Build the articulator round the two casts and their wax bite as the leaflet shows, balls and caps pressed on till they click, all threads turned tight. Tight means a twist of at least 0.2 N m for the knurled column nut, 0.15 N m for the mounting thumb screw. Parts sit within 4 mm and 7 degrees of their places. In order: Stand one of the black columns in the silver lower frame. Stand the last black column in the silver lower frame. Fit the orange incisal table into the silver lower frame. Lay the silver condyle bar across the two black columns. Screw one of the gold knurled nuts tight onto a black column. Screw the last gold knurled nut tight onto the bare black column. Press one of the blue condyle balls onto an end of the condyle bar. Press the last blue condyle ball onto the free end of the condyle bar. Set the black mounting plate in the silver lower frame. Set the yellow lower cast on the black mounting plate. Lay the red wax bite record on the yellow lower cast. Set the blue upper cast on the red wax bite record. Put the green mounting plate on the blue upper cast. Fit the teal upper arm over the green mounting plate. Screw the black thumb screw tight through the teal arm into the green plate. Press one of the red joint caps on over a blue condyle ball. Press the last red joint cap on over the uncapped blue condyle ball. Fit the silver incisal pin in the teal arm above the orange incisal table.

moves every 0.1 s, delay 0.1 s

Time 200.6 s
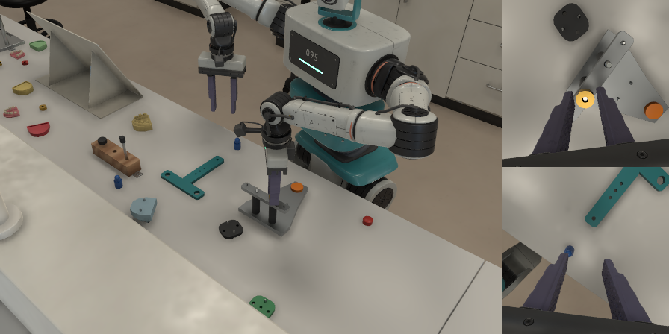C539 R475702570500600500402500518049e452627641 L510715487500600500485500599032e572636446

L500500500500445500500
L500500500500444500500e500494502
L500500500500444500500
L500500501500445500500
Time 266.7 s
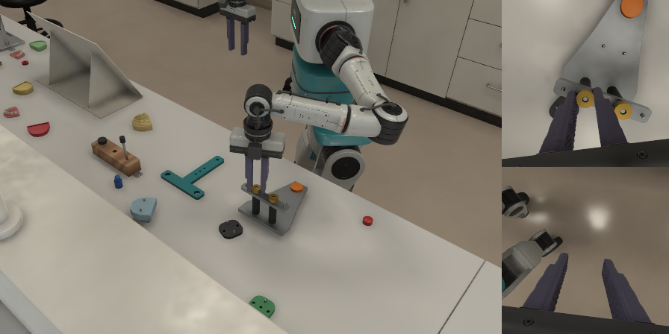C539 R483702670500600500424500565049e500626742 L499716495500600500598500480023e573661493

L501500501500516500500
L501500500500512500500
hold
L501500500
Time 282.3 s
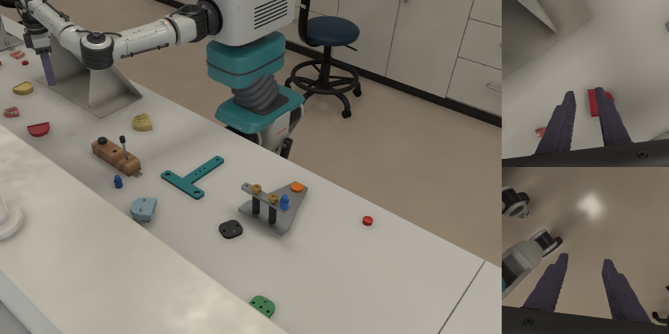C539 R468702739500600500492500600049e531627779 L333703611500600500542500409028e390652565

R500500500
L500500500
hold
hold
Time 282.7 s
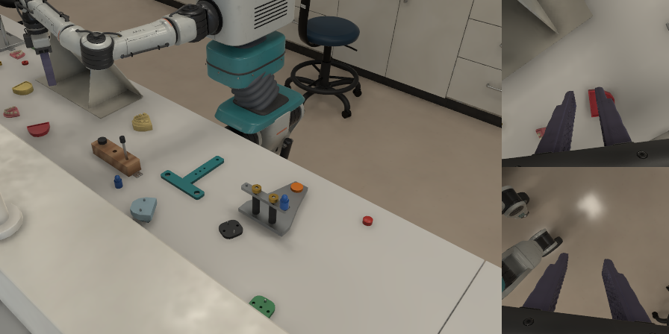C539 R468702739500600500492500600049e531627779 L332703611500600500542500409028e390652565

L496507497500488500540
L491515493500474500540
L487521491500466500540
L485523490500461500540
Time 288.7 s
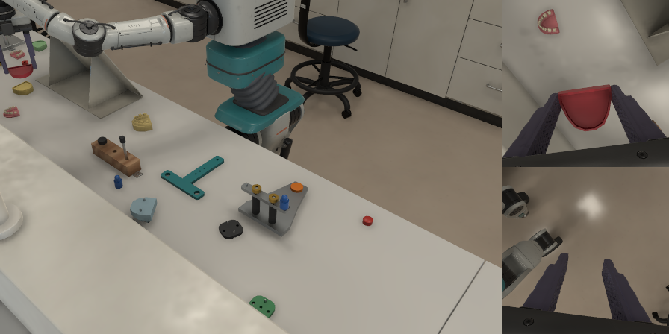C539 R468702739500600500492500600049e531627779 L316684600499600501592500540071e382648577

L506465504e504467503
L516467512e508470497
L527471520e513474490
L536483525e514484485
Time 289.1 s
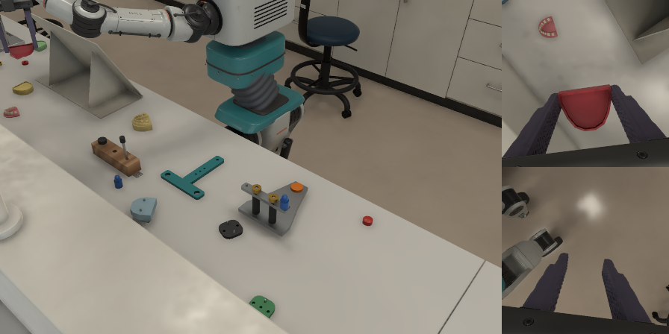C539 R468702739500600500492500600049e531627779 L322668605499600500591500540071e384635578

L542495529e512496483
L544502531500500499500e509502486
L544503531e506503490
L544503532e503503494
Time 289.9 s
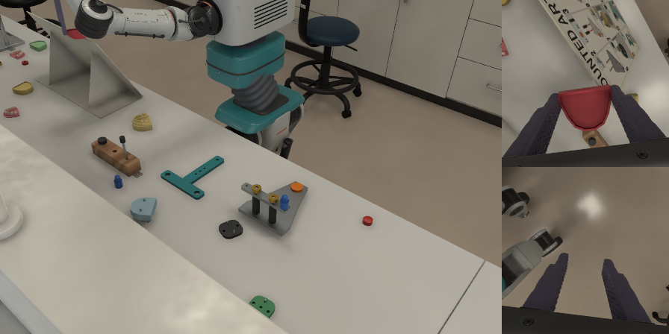C539 R468702739500600500492500600049e531627779 L359667631499600499591501541071e390631570

L544504532
L544503533
L544503533e499480514
L543508532e500478516
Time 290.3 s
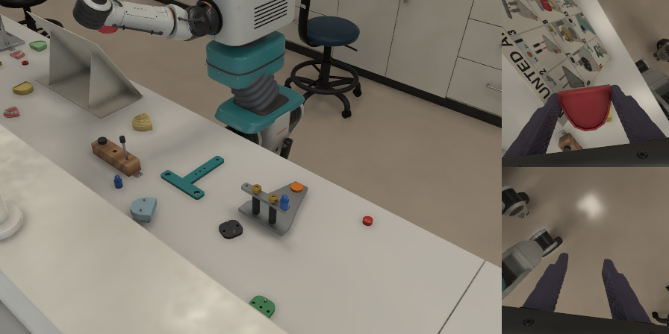C539 R468702739500600500492500600049e531627779 L378668645499600499591501541071e389626574

L541515530
L534529524
L524541518
L513549511e492507508
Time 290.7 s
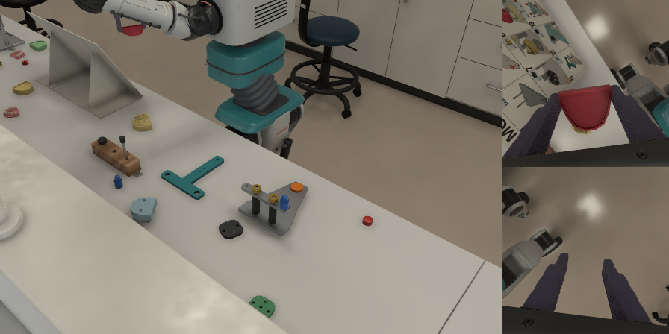C539 R468702739500600500492500600049e531627779 L395678656499600499591502541071e389619581

L506552506
L502545502e490519502
L501535501e490521501
L500520501
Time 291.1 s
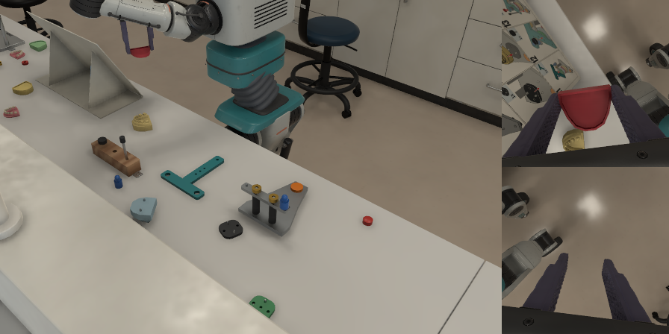C539 R468702739500600500492500600049e531627779 L397699658500600500591501540071e385623584

L500506500
hold
hold
hold
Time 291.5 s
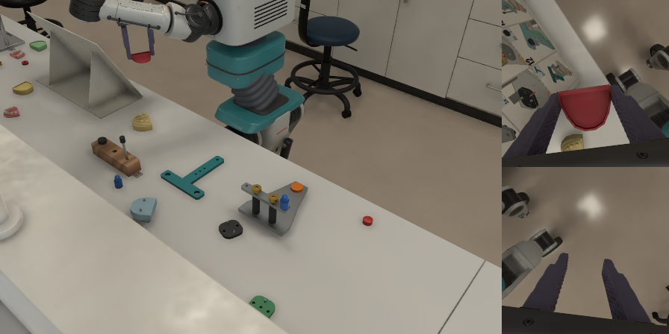C539 R468702739500600500492500600049e531627779 L397702658500600500591500540071e383627585

B496500503
B489500509
B481500516
B474499523
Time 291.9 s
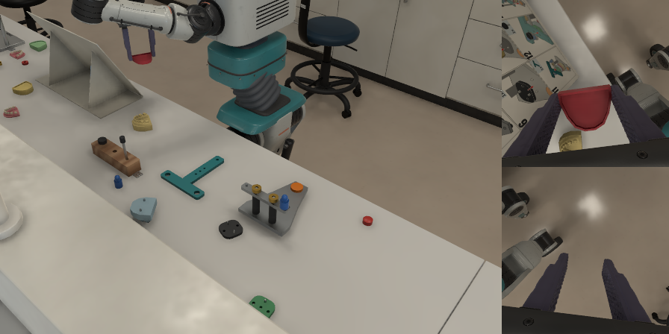C539 R468702737500600500490500599049e531627778 L399702654500600500591500542071e386627582

B466499529
B459499534
B453499540
R500499499 L501500498 B447498545
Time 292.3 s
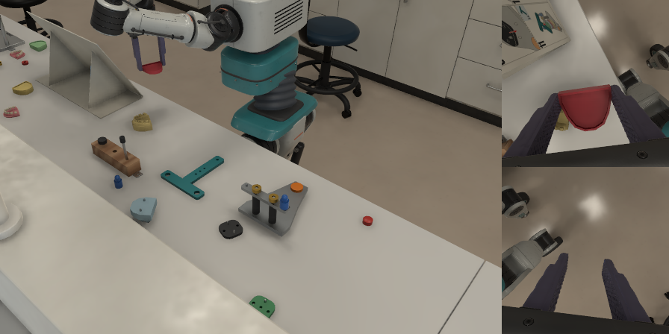C539 R473702723500600500480500598049e531627771 L412702635500600500586500550071e403627563

B442497549
B439497552
R501500500 B436497555
B433496557
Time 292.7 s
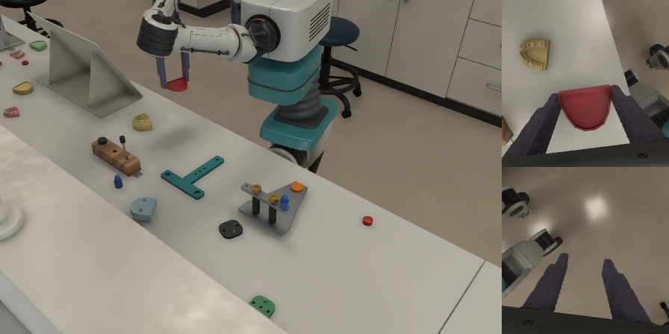C539 R483702703500600500465500594049e533627760 L437702605500600500577500563071e438627534

B431496558
B431496559
R500500500 B432496558
B433496557
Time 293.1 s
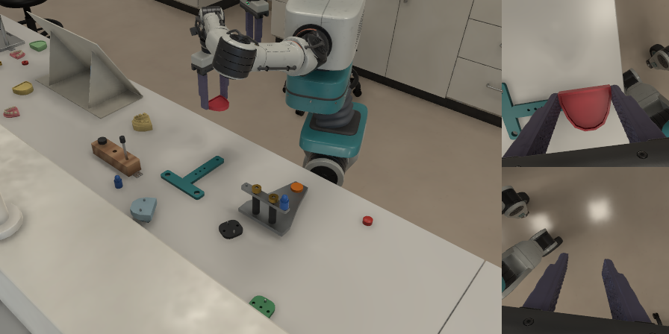C539 R500702681500600500449500586049e538627746 L472702577499600500565500576071e485627507

B435497555
B439497552
B443497549
B448498545
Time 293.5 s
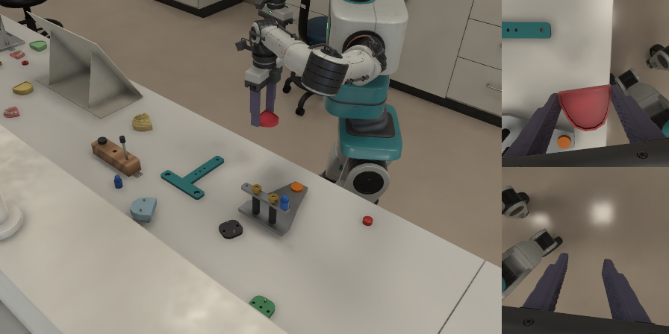C539 R518702664500600500435500576049e544626734 L508702557499600500551500586071e534627490

B453499540
L499500500 B459499535
B466499529
L499500501 B474499522
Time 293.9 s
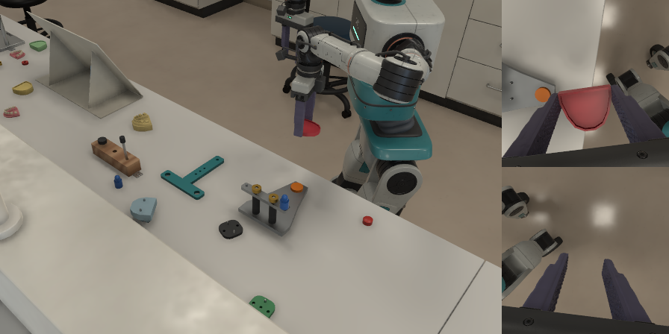C539 R532702654500600500427500568049e551626726 L535702546499600500540500592071e571627483

R499501501 B482499516
B489500510
B497500505
L499500500 B505500507
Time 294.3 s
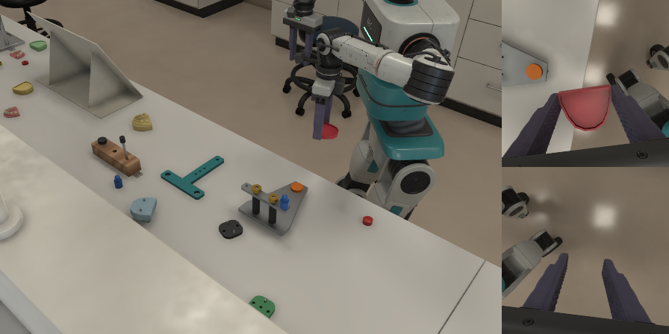C539 R538702651500600500424500565049e554627724 L545702543499600500536500593071e587627482

R499500501 B513500517
B521501529
R499500499 B528501540
B535502549
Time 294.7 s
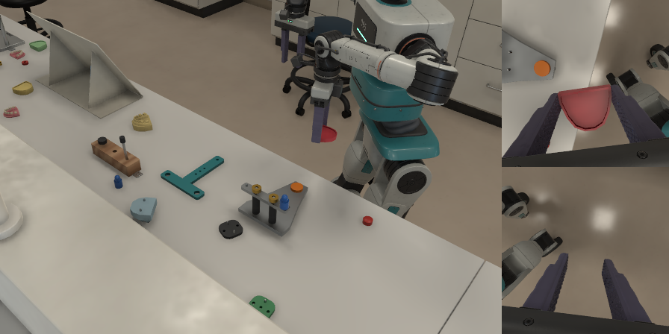C539 R530702647500600500421500561049e543627720 L543702540499600500532501595071e588627480

B540502557
L500501499 B545503564
R500500499 B549503569
B552503573
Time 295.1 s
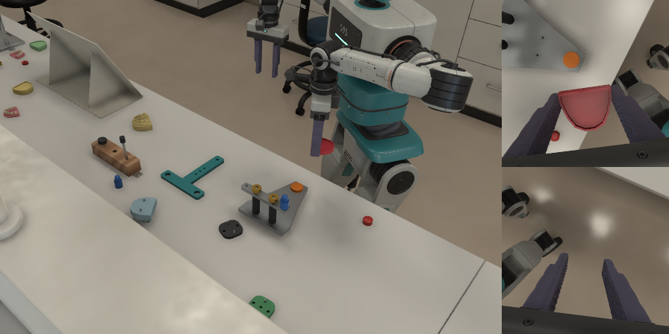C539 R505702624500600500410500544049e508627702 L539702522499600500512500599071e594627473

B553504576
R500500499 B554504577
B553504576
B551504573
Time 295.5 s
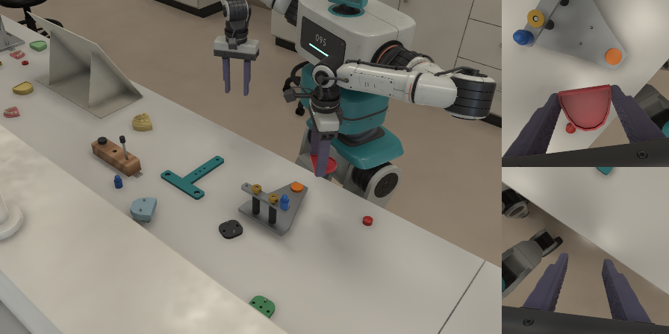C539 R482702592500600500402500521049e467627669 L539702501499600500488500599071e604627467

B548503568
B544503562
R500500501 B539502556
B533502548
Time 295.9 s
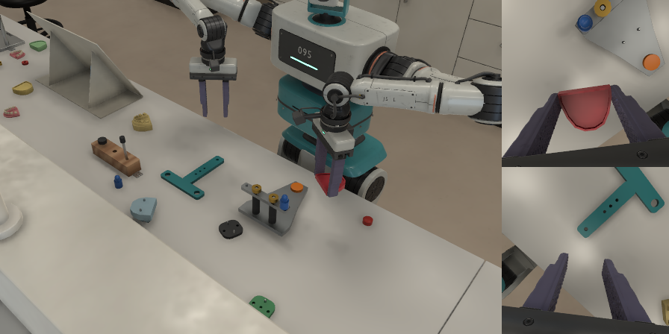C539 R468702560500600500400500501049e436627631 L542702483500600500468500595071e614627463

B526501538
B519500527
L500499501 B512500516
R500500502 L499499501
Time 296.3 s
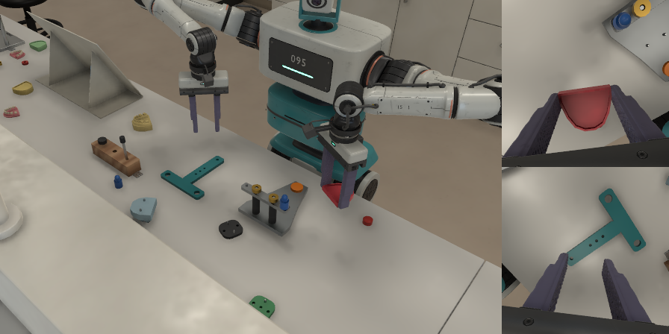C539 R463702543500600501400500490049e423627607 L546702474500600500458500591071e620627462

hold
hold
hold
hold
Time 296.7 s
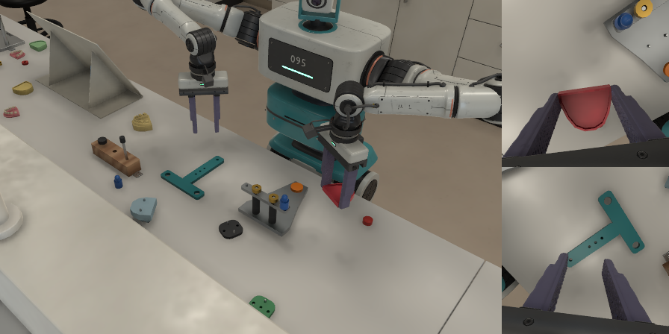C539 R463702543500600500401500490049e422627605 L546702474500600500458500591071e620627461

R485505496500505500487
R469510493500511500500
R458513490500515500500
R453514488500516500500
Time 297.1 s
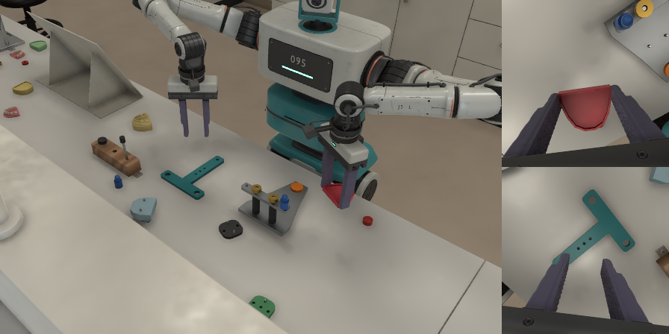C539 R454705541500600500400500501037e421629607 L546702474500600500458500591071e620627461

R452515488500517500500e498508503
R451515488500517501500
R451515487500517501500
R451515487499517501500
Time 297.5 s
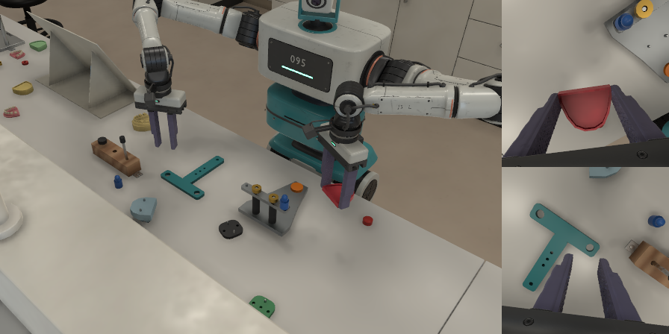C539 R433712535501600501404500527036e420634609 L546702474500600500458500591071e620627461

R451515487499517501500
R451515487500517501500
R451515487500517501500e499506481
R454516487499516501500e500504480
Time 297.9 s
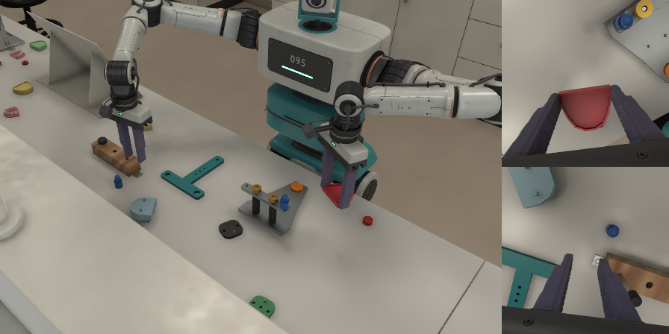C539 R411719530501600501414500551036e419638604 L546702474500600500458500591071e620627461

R468520491499511501500e500507485
R484522494499506501500e499511490
R494515497
hold
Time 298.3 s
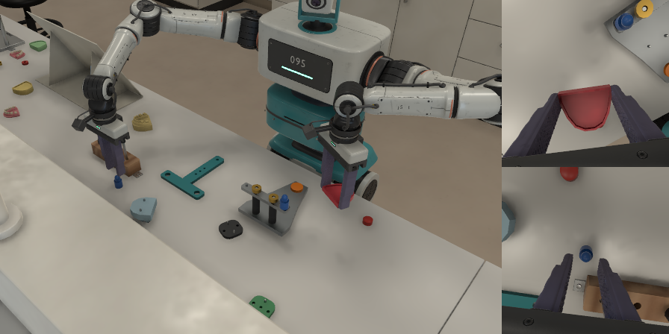C539 R399727527501600500422501563036e419642597 L546702474500600500458500591071e620627461

R500500499500500501500
hold
R501501500
R501507501
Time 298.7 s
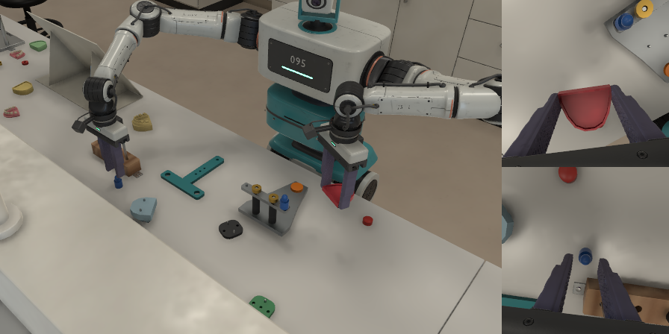C539 R399728527500600500423500563036e419642597 L546702474500600500458500591071e620627461

R501514502
R501516501
R500514500
R500508500
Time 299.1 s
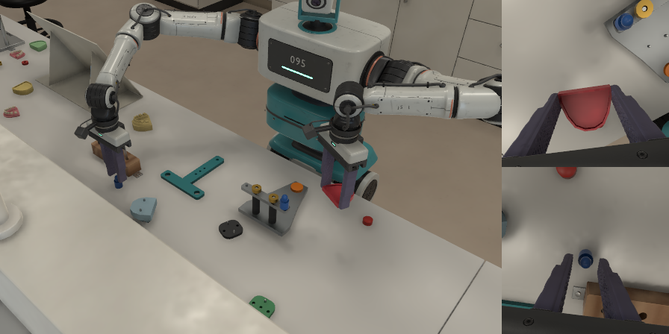C539 R399733527500600500423500563036e418644597 L546702474500600500458500591071e620627461

hold
R500500500
R500500500500500500464
hold
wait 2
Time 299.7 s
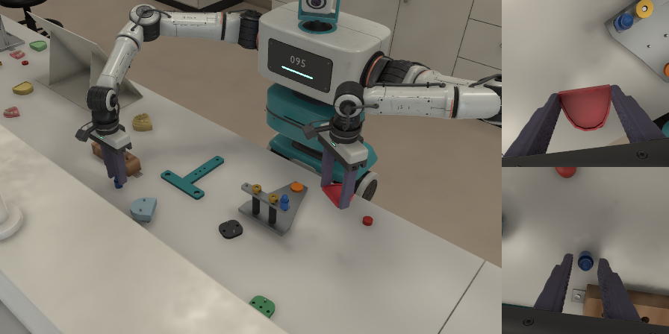C539 R399735527500600500422500563036e418645596 L546702474500600500458500591071e620627461

hold
hold
hold
hold
R503484499500499501500
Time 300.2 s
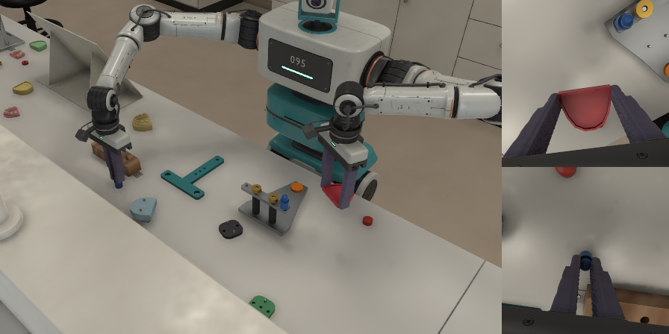C539 R399735527500600500422500563015e418645596 L546702474500600500458500591071e620627461

R509470497500497500500
R525471492500492500500
R541480489500487500500
R548484487500484500500e503487492
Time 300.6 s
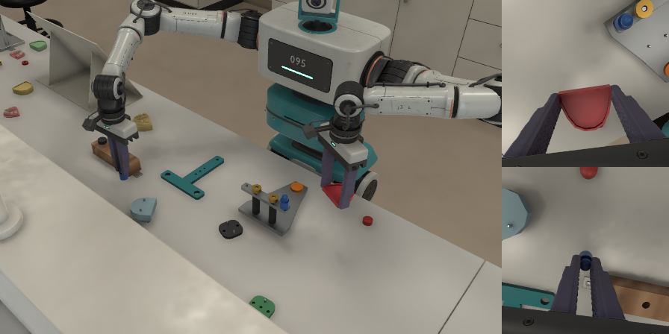C539 R407724525499600500417499556015e419641598 L546702474500600500458500591071e620627461

R550486486500484499500e504487487
R550487486501484499500
R550487486500484499500
R550486486500484499500
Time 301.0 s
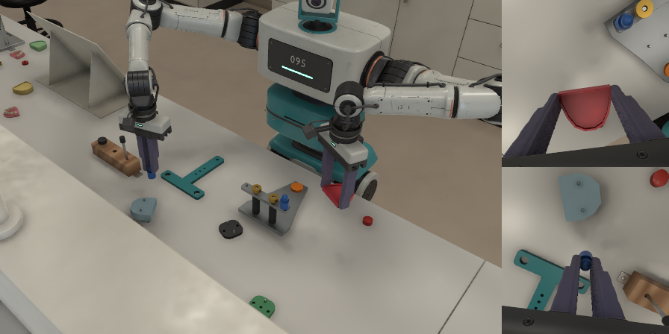C539 R429718519499600500406499534015e420636593 L546702474500600500458500591071e620627461

R550486486500484499500
R550486486500484499500e510488475
R549487486500484499500e512487474
R550487486500484499500
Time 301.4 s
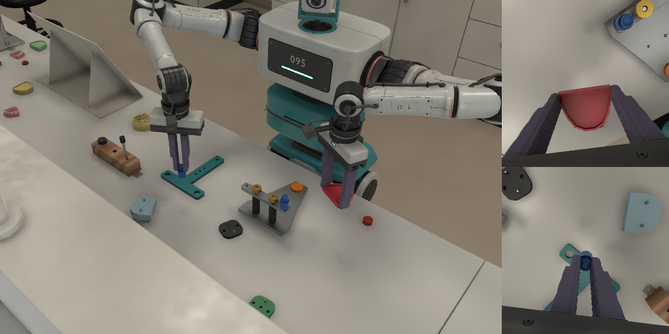C539 R449713513500600500401500513015e424631583 L546702474500600500458500591071e620627461

R550486486500484500500
R549486487500484500500
R549487487500484499500
R550487486500485499500e523491470
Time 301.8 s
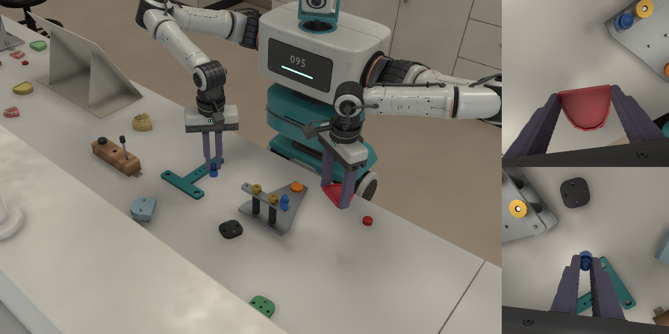C539 R473706506499600500401499484015e431627569 L546702474500600500458500591071e620627461

R547489487500485499500e525491471
R535500490500489499500
R520512494499494500500
R509513498499497500500
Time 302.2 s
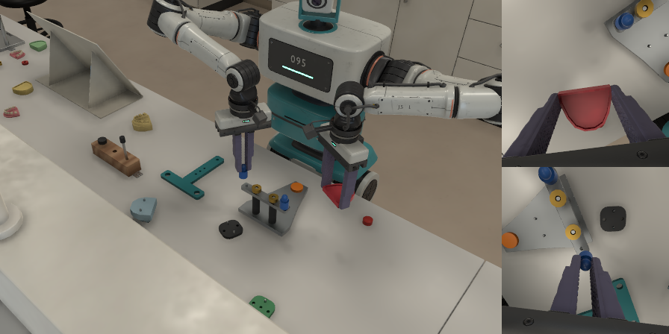C539 R491704501500600501406500466015e441625557 L546702474500600500458500591071e620627461

R503508499
R500503500
R499501500
hold
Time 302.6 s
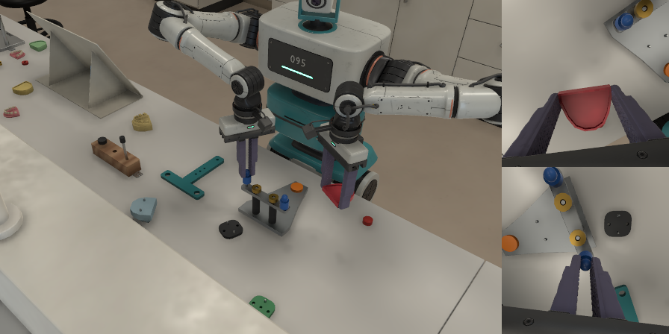C539 R493707501500600500407500464015e442626555 L546702474500600500458500591071e620627461

hold
R500501500
R500503500500500499500
R500505500
R500505500
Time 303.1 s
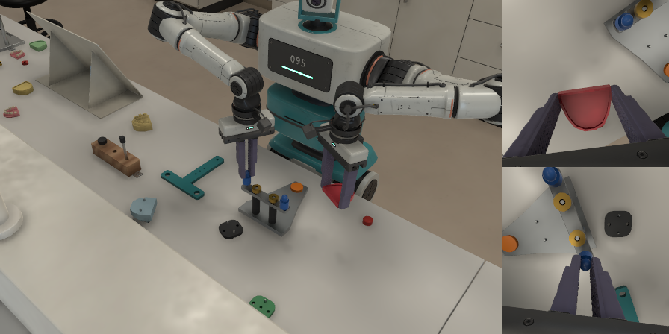C539 R493708501501600500407501464015e442627555 L546702474500600500458500591071e620627461

R500505500
R500506500
R500506500
R500505500
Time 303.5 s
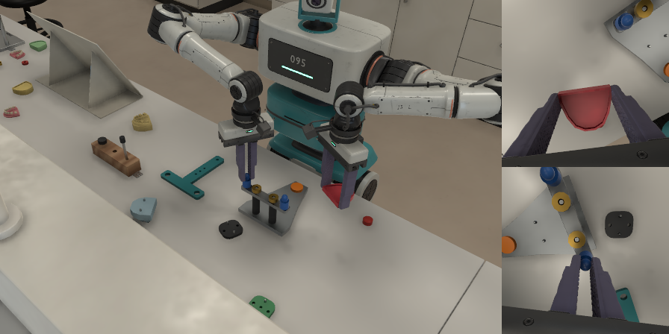C539 R493711501501600500407501464015e441628554 L546702474500600500458500591071e620627461

R500506500
R500508500
R500511500
R500513500
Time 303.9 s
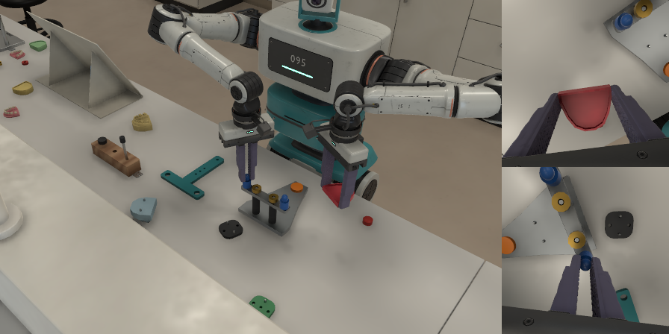C539 R493711501500600500407500464015e441629554 L546702474500600499458500591071e620627461

R500515501
R500516500
hold
hold
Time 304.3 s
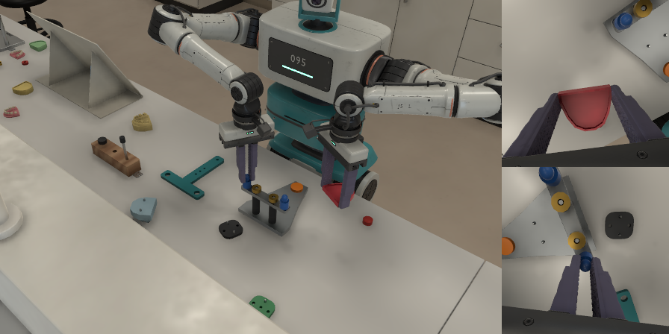C539 R493712501500600499407500464015e441629554 L546702474500600499458500591071e620627461

R500509500
R500504500
R500501500
R500498500
hold
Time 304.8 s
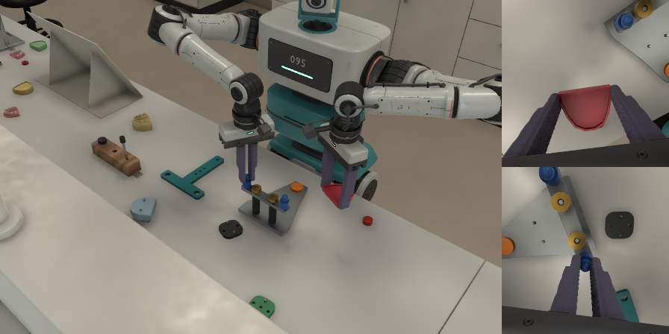C539 R493712501500600500407500464015e441629554 L546702474500600500458500591071e620627461

hold
R500500500500500500500
hold
hold
hold
R500500500500500500514
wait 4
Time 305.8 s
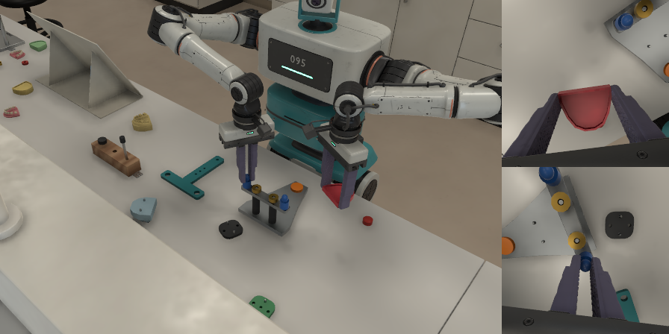C539 R493712501500600500407500464015e441629554 L546702474500600500458500591071e620627461

hold
R500494500
R500480500
R498472498500507500540
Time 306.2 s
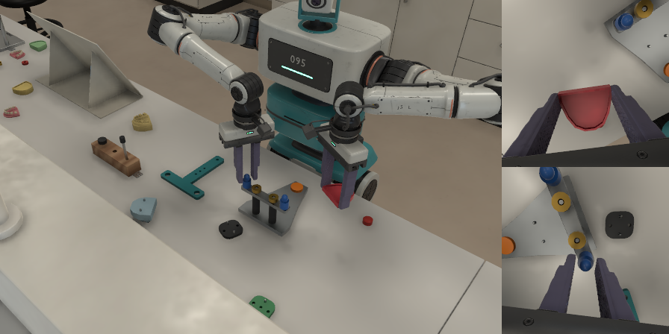C539 R493711501500600500407500464029e441629554 L546702474500600500458500591071e620627461

R495474492501521500540
R492483485501533500526
R490496482500538500500e508493496
R489508482500540500500e508497494
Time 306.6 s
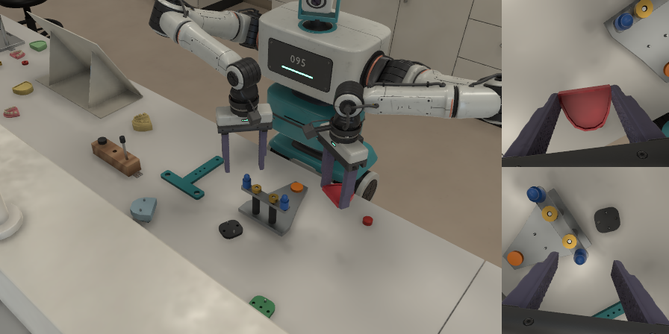C539 R491700498500600500401500485076e443624555 L546702474500600500458500591071e620627461

R490520482500541500500e507504491
R490530482500539500500e506510489
R491539484500536500500
R492543486500532500500
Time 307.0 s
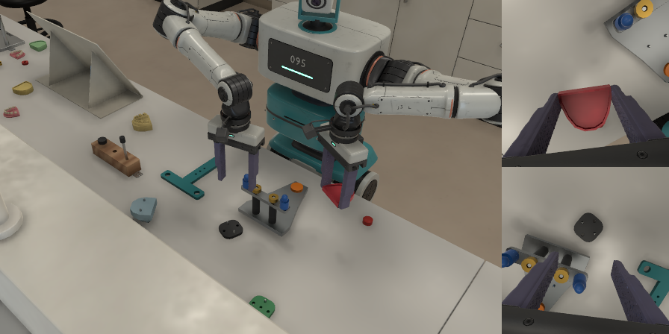C539 R486708489500600501414500552076e446625551 L546702474500600500458500591071e620627461

R493544488499529500500
R494541489499524501500
R497534494500514500500
R499524498500506500500
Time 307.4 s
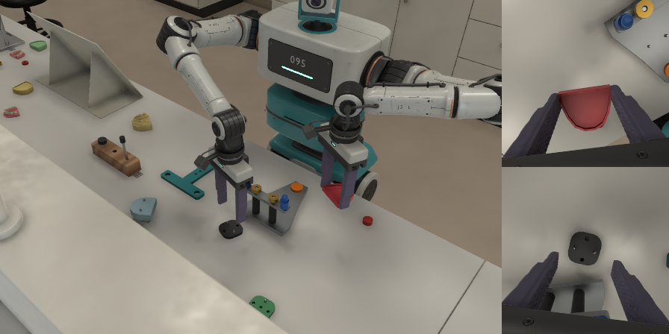C539 R483727484500600500445500584076e448634545 L546702474500600499458500591071e620627461

R499512500
hold
hold
hold
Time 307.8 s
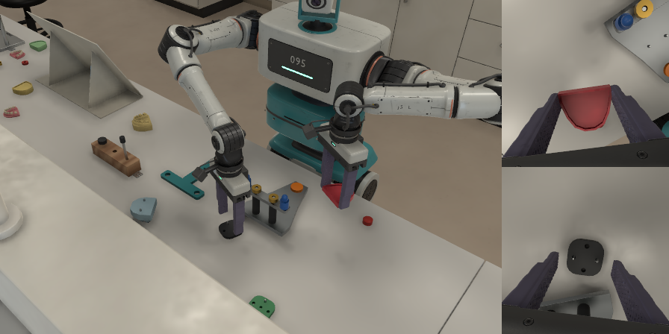C539 R482733483500600501450500587076e449638544 L546702474500600500458500591071e620627461

R500507499499499500500
R500515499
R500517500e502507497
R500514500e503504497
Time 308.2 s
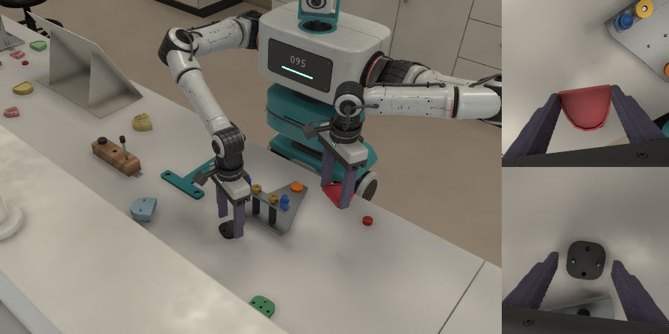C539 R482738483500600500449500586076e449640544 L546702474500600500458500591071e620627461

R501508501
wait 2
R500500500500500500460
R500500499500500500460
R500500500500500500460
